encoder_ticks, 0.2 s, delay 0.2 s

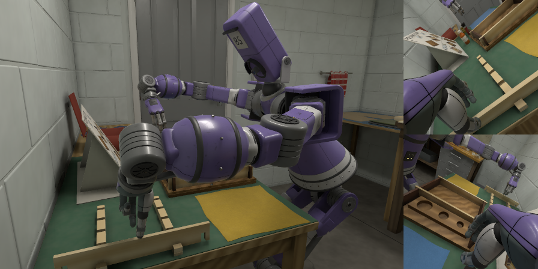R joints 133 50 -92 73 132 -93 -70, 519 -231 158, -14 -2 -99, -16 99 0, 28, tips 15 25 124, 24 68 125, 6 69 125, -10 41 66. L joints 117 52 -77 42 118 -89 -91, 596 395 82, 8 1 -100, -18 98 0, 28, tips 15 -25 124, 23 -68 126, 6 -68 126, -10 -40 66. Torso joints 333. Base. Camera 559 883 395, -19 -95 -23, -98 20 1
3556,2616,996,2876,3554,988,1247,28,15,25,124,24,68,125,6,69,125,-10,41,66,3384,2635,1176,2529,3390,1035,1018,28,15,-25,124,23,-68,126,6,-68,126,-10,-40,66,333,0,0,2048

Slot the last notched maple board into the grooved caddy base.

3554,2616,996,2877,3554,989,1247,29,15,25,125,23,68,125,6,69,125,-10,41,66,3378,2634,1177,2528,3390,1040,1015,26,15,-28,124,23,-65,126,6,-65,126,-10,-39,66,333,0,0,2048
